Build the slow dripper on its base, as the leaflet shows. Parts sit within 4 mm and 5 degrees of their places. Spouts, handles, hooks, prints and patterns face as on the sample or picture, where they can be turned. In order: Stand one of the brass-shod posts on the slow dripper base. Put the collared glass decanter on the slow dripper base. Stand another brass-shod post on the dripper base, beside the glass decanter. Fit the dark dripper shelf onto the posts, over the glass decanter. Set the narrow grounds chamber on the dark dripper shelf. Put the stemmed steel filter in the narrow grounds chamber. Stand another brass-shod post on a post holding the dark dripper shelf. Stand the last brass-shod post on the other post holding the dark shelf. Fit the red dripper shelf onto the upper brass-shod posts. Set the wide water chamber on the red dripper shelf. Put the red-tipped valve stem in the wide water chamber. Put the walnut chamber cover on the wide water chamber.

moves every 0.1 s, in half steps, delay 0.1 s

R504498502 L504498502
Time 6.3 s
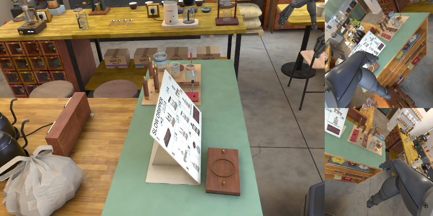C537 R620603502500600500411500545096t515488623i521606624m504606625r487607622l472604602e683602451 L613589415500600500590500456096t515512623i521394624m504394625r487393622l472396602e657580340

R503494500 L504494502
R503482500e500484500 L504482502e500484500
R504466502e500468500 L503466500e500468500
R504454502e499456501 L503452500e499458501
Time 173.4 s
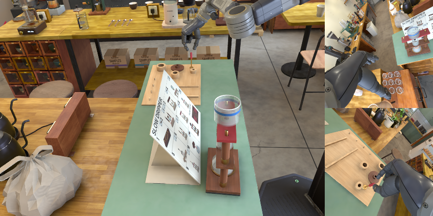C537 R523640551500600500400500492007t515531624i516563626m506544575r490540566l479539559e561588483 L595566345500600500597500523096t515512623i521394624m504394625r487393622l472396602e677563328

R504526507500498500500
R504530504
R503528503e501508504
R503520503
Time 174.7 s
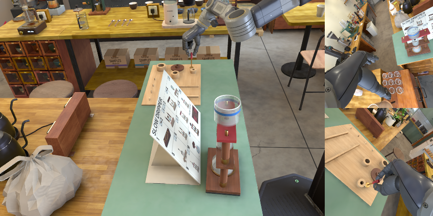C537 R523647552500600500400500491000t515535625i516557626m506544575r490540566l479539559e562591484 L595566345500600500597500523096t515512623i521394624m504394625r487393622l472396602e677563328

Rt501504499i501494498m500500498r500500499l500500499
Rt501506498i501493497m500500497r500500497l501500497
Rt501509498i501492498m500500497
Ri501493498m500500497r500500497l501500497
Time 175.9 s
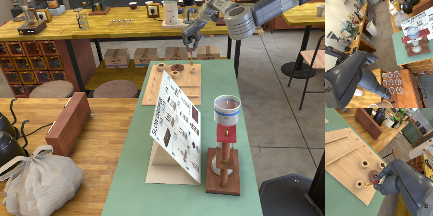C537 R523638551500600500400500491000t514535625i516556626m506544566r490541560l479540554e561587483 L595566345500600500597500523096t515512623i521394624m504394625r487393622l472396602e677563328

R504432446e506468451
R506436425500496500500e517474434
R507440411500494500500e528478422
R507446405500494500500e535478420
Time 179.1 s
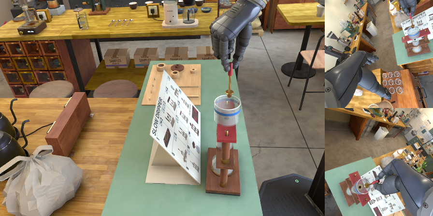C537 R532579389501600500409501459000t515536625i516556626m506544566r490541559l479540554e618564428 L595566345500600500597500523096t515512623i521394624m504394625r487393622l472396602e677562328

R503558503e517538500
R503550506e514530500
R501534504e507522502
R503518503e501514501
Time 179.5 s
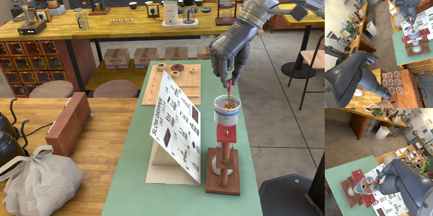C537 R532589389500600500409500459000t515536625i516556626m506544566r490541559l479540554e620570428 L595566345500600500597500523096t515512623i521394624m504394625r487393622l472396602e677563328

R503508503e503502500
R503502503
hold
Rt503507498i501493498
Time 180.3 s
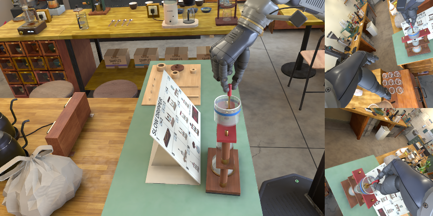C537 R532591388500600500409500459000t517536625i516556626m506544566r490541559l479540554e621571428 L595566345500600500597500523096t515512623i521394624m504394625r487393622l472396602e677563328

R501498507
Rt499507498
hold
hold
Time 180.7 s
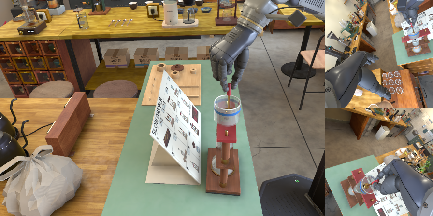C537 R532591389500600500409500459000t516536625i516556626m506544566r490541559l479540554e621571428 L595566345500600500597500523096t515512623i521394624m504394625r487393622l472396602e677563328

R497502500
R494506500
R496508501
R500508503
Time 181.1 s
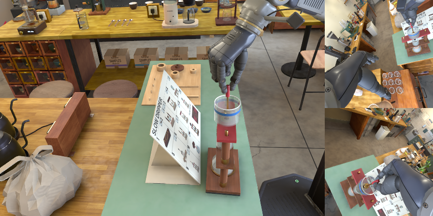C537 R531593388501600500409500459000t516536625i516556626m506544566r490541559l479540554e620572428 L595566345500600500597500523096t515512623i521394624m504394625r487393622l472396602e677563328

R501506504
R503506503
R506508503
R507510504
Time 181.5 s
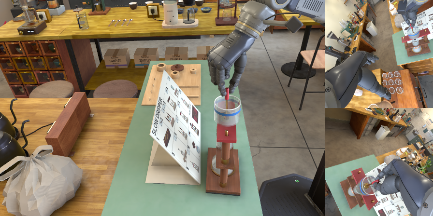C537 R531595389500600500409500459000t516536625i516556626m506544566r490541559l479540554e621573428 L595566345500600500597500523096t515512623i521394624m504394625r487393622l472396602e677563328

R507510504
R506514503
hold
R501506504
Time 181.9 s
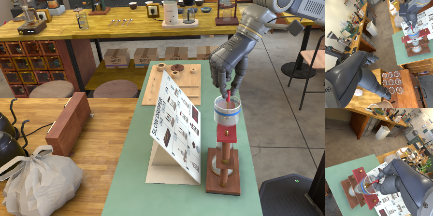C537 R532596389500600499409500459000t516536625i516556626m506544566r490541559l479540554e622574428 L595566345500600500597500523096t515512623i521394624m504394625r487393622l472396602e677563328

hold
Rt499507498i502492497
Rt499505499i501494498
R503500503t500502500i500498500
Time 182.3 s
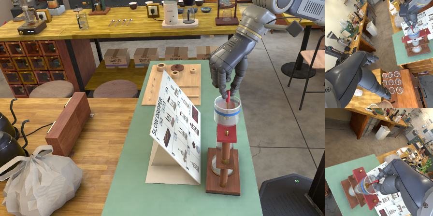C537 R532596389500600499409500459000t516536625i516556626m506544566r490541559l479540554e622574428 L595566345500600500597500523096t515512623i521394624m504394625r487393622l472396602e677563328

Rt500499500i499501500
Rt500498500i499502500
R500498503t500497500i500503500
R500490503t500497500
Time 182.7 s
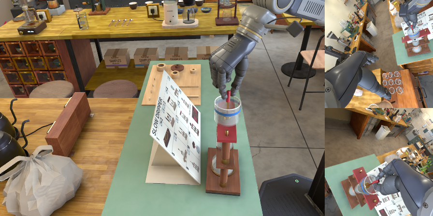C537 R532596388501600500409500459002t516534625i516559626m506544566r490541559l479540554e621574428 L595566345500600500597500523096t515512623i521394624m504394625r487393622l472396602e677563328

R503480503t500499500i500504500m500500501r500500501l500500501
R503472503t500501499i500502499m500501503r500500502l500499502
R503470503t499507499i500493499m500500508r500499507l500499506
R503480503
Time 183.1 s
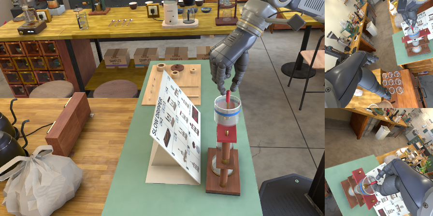C537 R532591388500600500409500459002t516535624i516559626m506544570r491541563l478539557e620572428 L595566345500600500597500523096t515512623i521394624m504394625r487393622l472396602e677562328

R503492503i501493500
Rt500503500i501495499
Rt500503500
Rt500503500
R503500503t500501500
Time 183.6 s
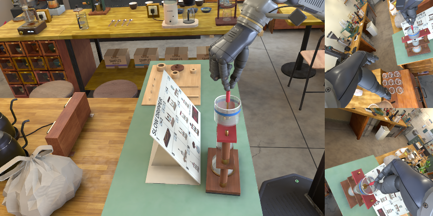C537 R532591388500600500409500459000t515540624i517553626m506544574r491540566l478539560e620571428 L595566345500600500597500523096t515512623i521394624m504394625r487393622l472396602e677562328

Rt501504499i501495499m500500498r500500498l501500498
Rm500500497r500500497
Ri501494498m500500497l500500497
Rt500504499m500500497r500500497
Rm500500497l500500498
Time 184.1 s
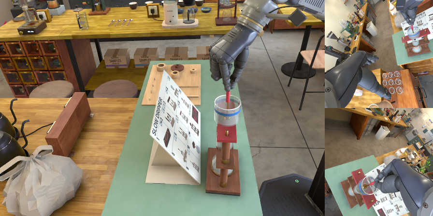C537 R532591388500600500409500459000t515540625i517551626m506544571r491540564l479539557e620571428 L595566345500600500597500523096t515512623i521394624m504394625r487393622l472396602e677563328

R501504504r499501498l500501498
R501510504
R501514504
R503514503t501508497i501492497
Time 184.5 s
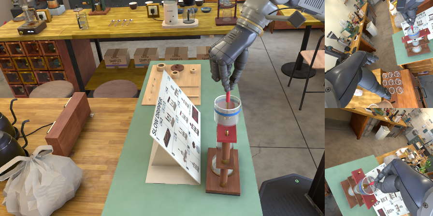C537 R532592388500600500409500459000t515540625i517551625m506544569r490541561l478540555e620572428 L595566345500600500597500523096t515512623i521394624m504394625r487393622l472396602e677562328

R503516503t502516494i503484494m500500499r500500499
R501516501t503522491i504478490m500500497r500501498l501500498
Rt503521491r500501497
R501514504t503519492i504482492m500500497l500501498
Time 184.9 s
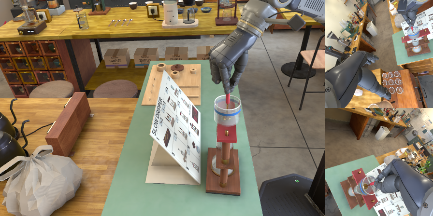C537 R532593388500600499409499459000t514541624i517550625m506544567r490541560l478541555e621573428 L595566345500600500597500523096t515512623i521394624m504394625r487393622l472396602e677562328

Rt503520492m500501498r500501498l500501498
Rt503521492i504480491m500501498r500501498
R501512501
R503500503t502515495i502487495
R503486503t501506499i500498500m500499502r500499502l500499502e499486499
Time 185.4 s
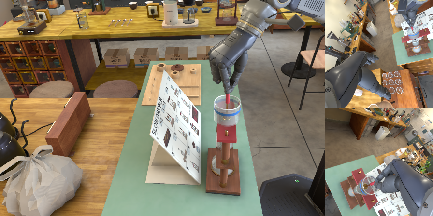C537 R532593388500600499409499459000t514540624i517549625m506545564r490543557l478542552e620573428 L595566345500600500597500523096t515512623i521394624m504394625r487393622l472396602e677563328

R501478510t501505499m500499505r500499504l501498504e499484499
R501472518i500499500m500499507r500499505l501498505e499482499
R499482542501502501500t502508498i501496499r500499504
R494494566501504501500t503519493i503484493m500500502r500500501l500500501
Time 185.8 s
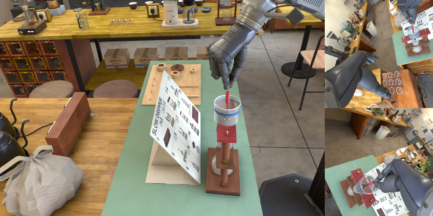C537 R531590390501600500409500459000t514540625i517551625m506544569r490541561l479540556e620570428 L594566345500600500597500523096t515512623i521394624m504394625r487393622l472396602e677562328

R489508587500504500500t503521492i504480492m500500497r500501498l500501498
R484518600500504500500t503519492i503482492r500500498l500500498e501514501
R484522606500506500500t503510496i502490496m500500499r500499500l501500500
R486524604500506500500t502493499i499508500m500500504r500500502l501499502
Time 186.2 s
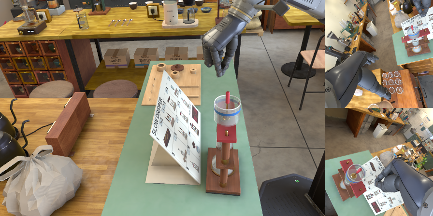C537 R528592410500600500407500462000t513542624i517550625m506544568r490541561l479540555e621574428 L595566345500600500597500523096t515512623i521394624m504394625r487393622l472396602e677562328

R487526606500506500500t502482500i498519501m500500506r500500502l500500504
R487528606500506500500t501481500i498520501r500500502e480514505
R484530606500506500500t500487500i499514500r500500502l500500502e473510506
R486530604500506500500t500495500r500500502e469510508
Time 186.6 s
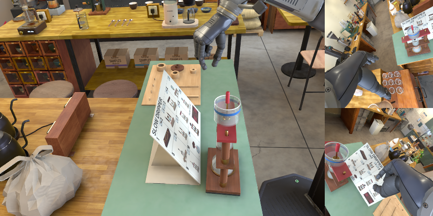C537 R525598432500600500406500466016t515525624i515569626m507544574r490541563l479539559e616577429 L595566345500600500597500523096t515512623i521394624m504394625r487393622l472396602e677563328

R486530604500506500500r500500502e463512510
R486532604500506500500e457514513
R486532604500506500500r500499501e450510517
R487532603e447512520
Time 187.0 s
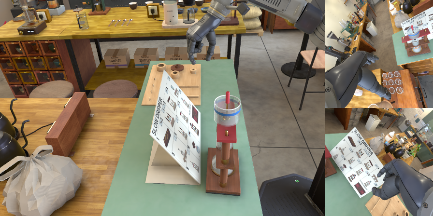C537 R521605455500600499404500471020t515522624i515572625m507544574r490541566l479539559e607580432 L595566345500600500597500523096t515512623i521394624m504394625r487393622l472396602e677563328

R487532603501504501500t500501500e444512525
R486534604501506501500i500499500e443514529
R484534603500506500500e438512534
R487534603500506500500e438510536
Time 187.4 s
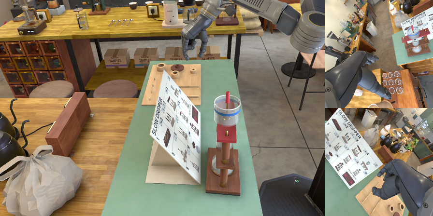C537 R518612477499600500403499474019t515523624i515571625m507544574r490540566l479539559e594582438 L595566345500600500597500523096t515512623i521394624m504394625r487393622l472396602e677563328

R486534601500506500500
R486536601500506500500
R487536603500506500500
R487538603500506500500e443510559
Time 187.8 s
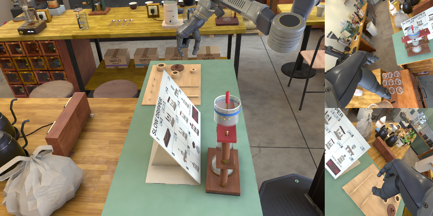C537 R515619496500600500402500478019t515523624i515571625m507544574r490540566l479539559e584585446 L595566345500600500597500523096t515512623i521394624m504394625r487393622l472396602e677563328

R487538600500506500500e447508561
R487540600501506501500e451512565
R487540600501506501500e455516572
R487542600e460514577
